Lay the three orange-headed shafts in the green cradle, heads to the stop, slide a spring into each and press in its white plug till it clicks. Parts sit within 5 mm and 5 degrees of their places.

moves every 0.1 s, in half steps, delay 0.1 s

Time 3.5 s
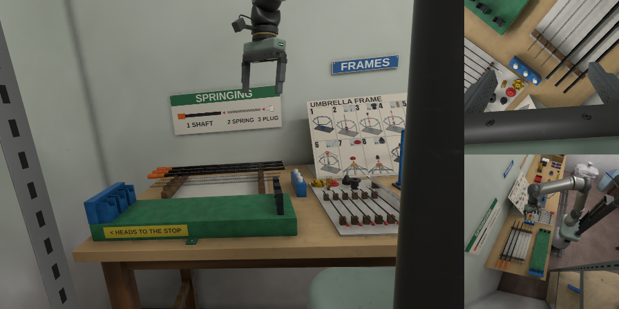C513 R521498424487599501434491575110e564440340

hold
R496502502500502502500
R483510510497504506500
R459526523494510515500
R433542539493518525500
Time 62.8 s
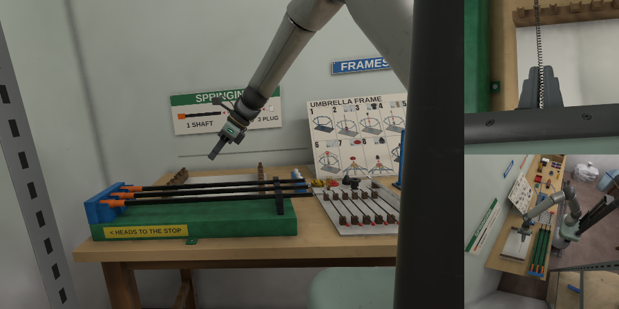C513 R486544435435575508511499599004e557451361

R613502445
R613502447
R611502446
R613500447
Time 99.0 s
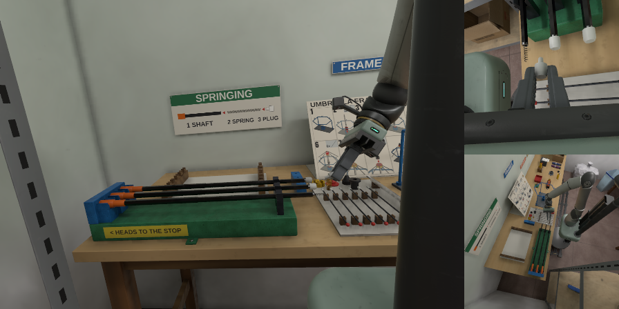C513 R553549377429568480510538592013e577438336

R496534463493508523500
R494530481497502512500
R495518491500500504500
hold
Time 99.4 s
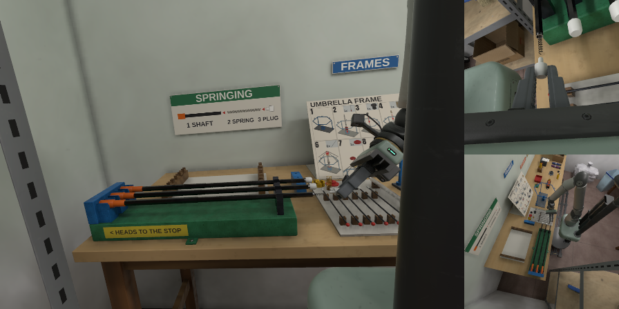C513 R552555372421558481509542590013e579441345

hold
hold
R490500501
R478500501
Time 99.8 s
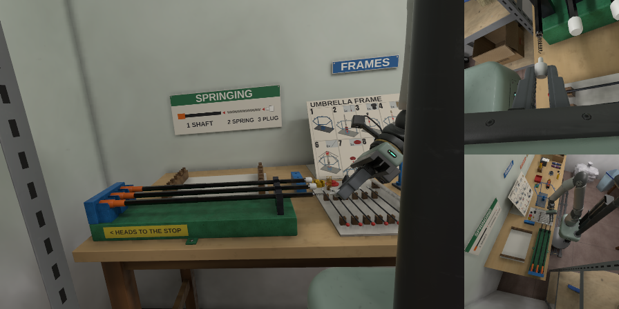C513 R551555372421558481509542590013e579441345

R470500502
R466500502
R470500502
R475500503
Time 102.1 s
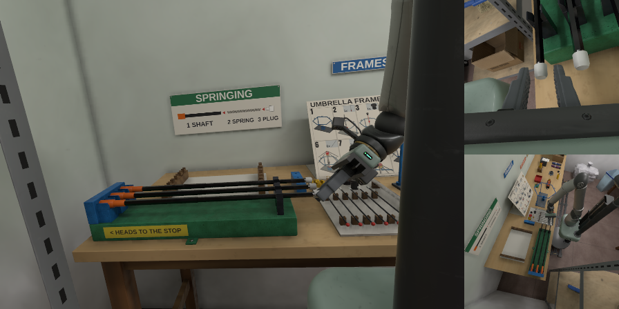C513 R541555373421558481509542590028e576441345

R505480505
R513462510502500498500
R520442516504500498503
R520438522512498497511
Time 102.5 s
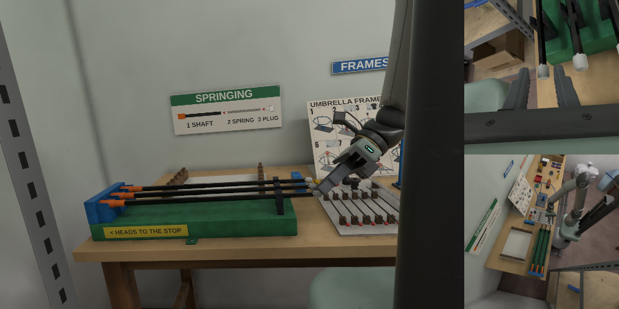C513 R543549374421559482510541591029e577438336

R515450528521498492500
R511460529529500491509
R511464529533498492500
R511464529531498490509
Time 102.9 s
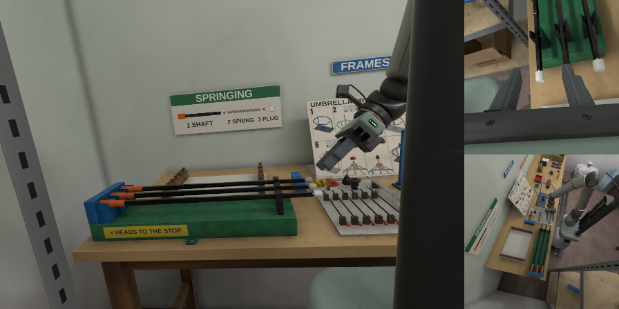C513 R546538380424565492510524597048e577435322

R509466529529498489500
R507474523525500493503
R504484517519500496500
R503490508510500497500
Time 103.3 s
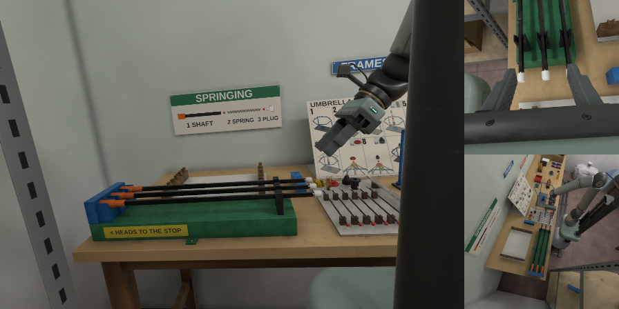C513 R548532386429570505510503599060e577435312

R500496504
hold
R500500500
hold
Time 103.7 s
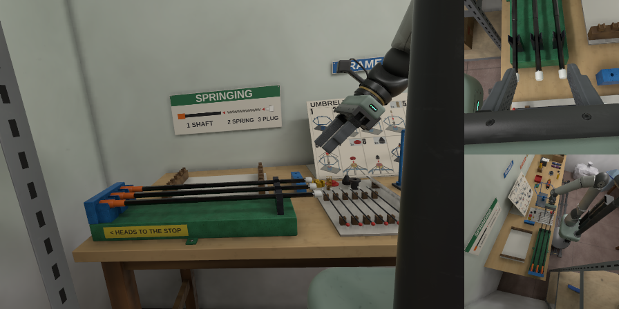C513 R548531387430571507510500599060e577435312

hold
hold
hold
hold
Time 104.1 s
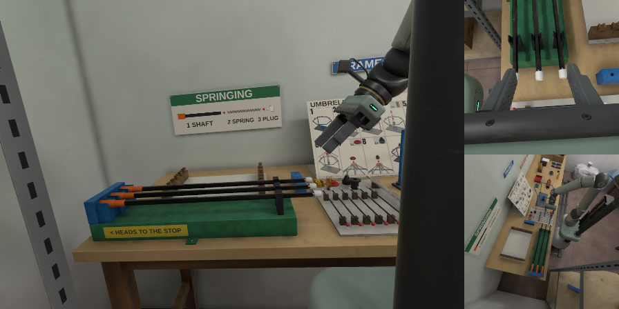C513 R549531387430571507510500599060e577435312

hold
hold
hold
hold
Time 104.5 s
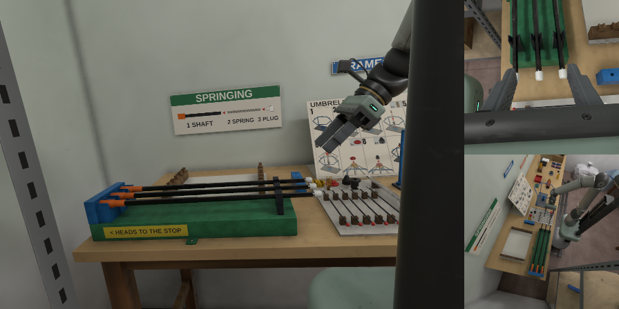C513 R549531387430571507510500599060e577435312

done
